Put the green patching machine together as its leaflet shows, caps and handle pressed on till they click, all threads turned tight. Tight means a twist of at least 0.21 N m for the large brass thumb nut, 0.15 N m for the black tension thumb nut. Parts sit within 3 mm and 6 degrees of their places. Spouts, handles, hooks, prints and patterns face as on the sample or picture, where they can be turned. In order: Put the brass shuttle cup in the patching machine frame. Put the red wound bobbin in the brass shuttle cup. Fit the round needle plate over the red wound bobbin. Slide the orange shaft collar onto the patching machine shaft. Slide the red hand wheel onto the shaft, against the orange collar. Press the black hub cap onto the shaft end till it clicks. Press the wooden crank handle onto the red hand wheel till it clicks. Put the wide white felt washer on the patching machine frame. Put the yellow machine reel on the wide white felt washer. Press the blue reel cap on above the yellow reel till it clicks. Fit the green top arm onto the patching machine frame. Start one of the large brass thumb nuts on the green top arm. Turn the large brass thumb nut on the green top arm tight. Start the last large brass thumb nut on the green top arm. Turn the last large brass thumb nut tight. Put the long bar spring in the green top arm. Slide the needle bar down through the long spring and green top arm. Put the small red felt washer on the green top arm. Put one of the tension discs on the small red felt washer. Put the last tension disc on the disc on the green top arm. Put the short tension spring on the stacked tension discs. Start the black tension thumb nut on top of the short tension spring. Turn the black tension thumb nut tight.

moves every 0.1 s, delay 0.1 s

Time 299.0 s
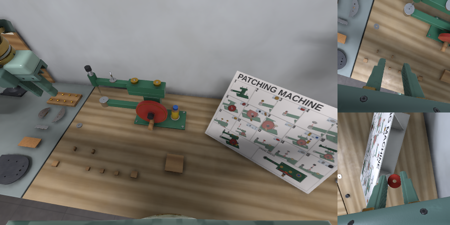C552 R618564340475597504513499599025e632540271 L415574325501598521600499501031e369534260 E500552

R440511506
R442519501
R444525498
R447532495
R450536493
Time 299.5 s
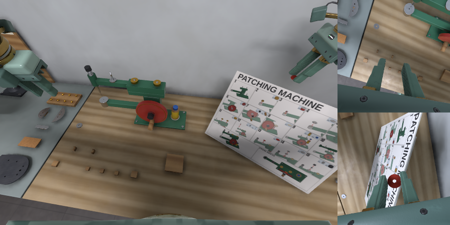C552 R588574341475597504513500599025e629546275 L415574325501598521600499501031e369534260 E500552

R455540492
R461541491
R469540491
R478536492
R487529495
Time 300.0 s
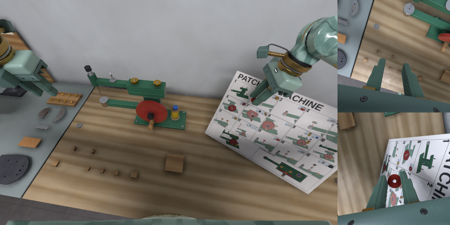C552 R569595336474597504513500599025e626556276 L415574325501598521600499501031e369534260 E500552

R494521497500499500500
R498511499
hold
hold
hold
B500502499
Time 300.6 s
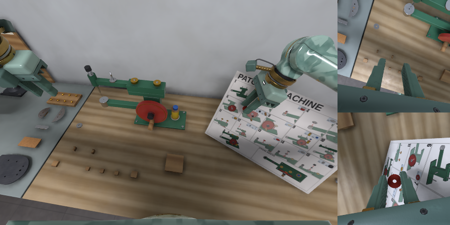C552 R568601336474597503513500599025e625559276 L415574325501598521600499501031e369534260 E500552

B499507496
B499515491
B498523485
B497531481
B497538477
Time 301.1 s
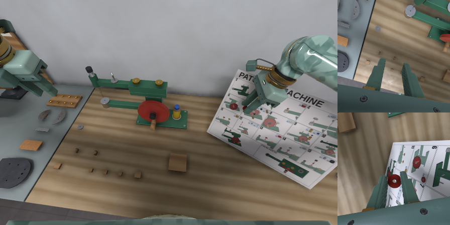C552 R568601336474597503513500599025e625559276 L415574325500598521600499501031e369534260 E500552

B497543473
B497548470
B496552468
R499500499 B496554467
B496554466
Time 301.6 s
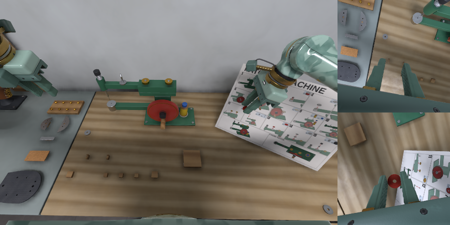C552 R568601336474597503513500599025e626559276 L415574325501598521600499501031e369534260 E500552

B497554466
B497553467
B497550470
B497546472
B497541474
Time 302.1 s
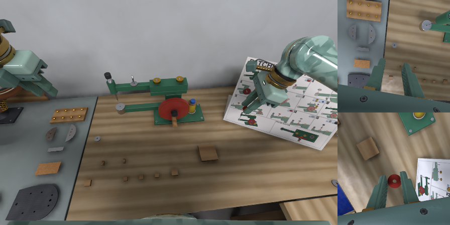C552 R568601336474597503513500599025e626559276 L416574325501598521600499501031e369534260 E500552

B497535478
B497528483
B498520488
B499512492
hold
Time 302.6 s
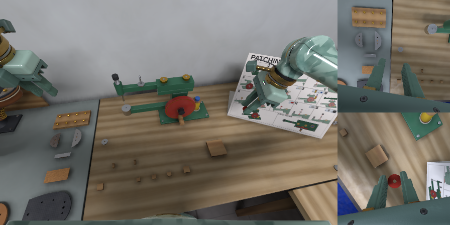C552 R568601336475597504513500599025e626559276 L416574325501598521600499501031e369534260 E500552

hold
hold
hold
hold
R490496502
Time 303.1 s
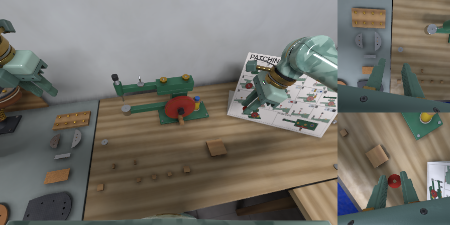C552 R568601336474597503513500599025e626559276 L416574325501598521600499501031e369534260 E500552

R479492505500501500500
R466487509500503500500
R457484512500505500500
R450482514500506500500
R446481515500508500500
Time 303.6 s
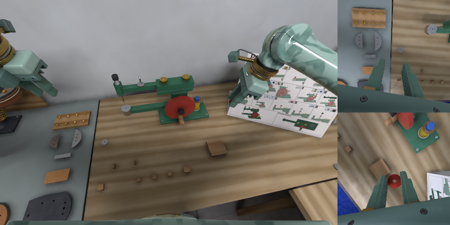C552 R549594340475597505519500598025e615558289 L415574325501598521600499501031e369534260 E500552

R444481516500509500500
R444482516500509500500
R444482516500509500500
R444482516501509501500
R444483516501509501500
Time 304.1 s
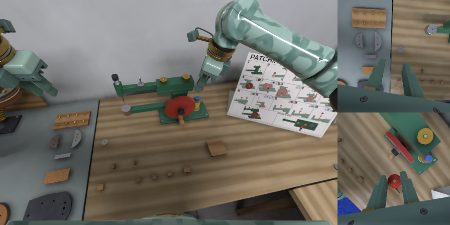C552 R519585348477597508535501594025e592550306 L416574325501598521600499501031e369534260 E500552

R444485516501509501500e448489518
R443486516501509501500
R443488516500509501500
R443490517500509501500
R445493517501508501500
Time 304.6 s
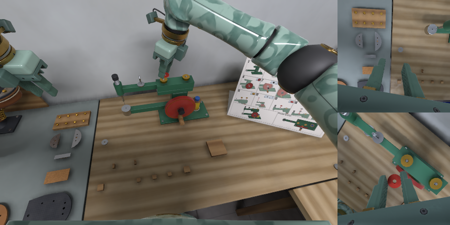C552 R489578356478597511549502587025e561543312 L415574325501598521600499501031e369534260 E500552

R452499515502506501500
R461504512502504501500
R474510509501503501500
R486512506
R495509503
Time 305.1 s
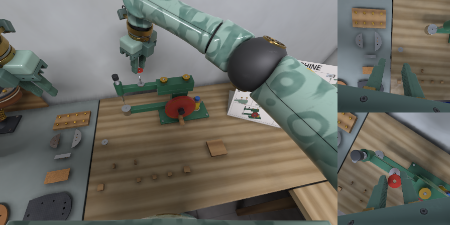C552 R471581361478597513556501583025e539540308 L416574325501598521600499501031e369534260 E500552

hold
hold
hold
hold
R501501499500500499500
R501502498
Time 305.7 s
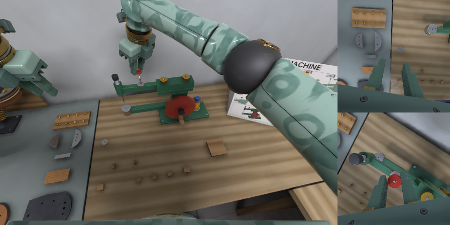C552 R471582362478597514556501583025e538541308 L415574325501598521600499501031e369534260 E500552

R501503496500500499500
R502503496
R502504498
R501504500
R500505500
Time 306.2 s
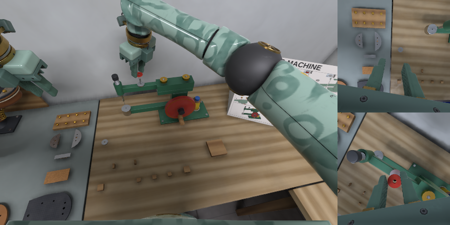C552 R471584361479597514556500583025e539542308 L415574325501598521600499501031e369534260 E500552

R500505499
R500505499
R501505500
R500505500
R500505499
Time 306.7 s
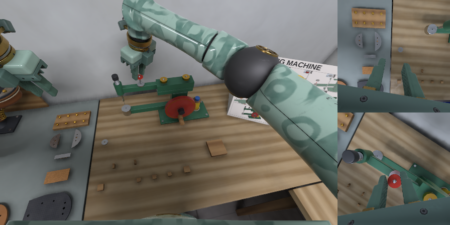C552 R471587361479597513556500583025e539544308 L415574325501598521600499501031e369534260 E500552

R500505499
R501505500
R501505500
R500505499
R500505499
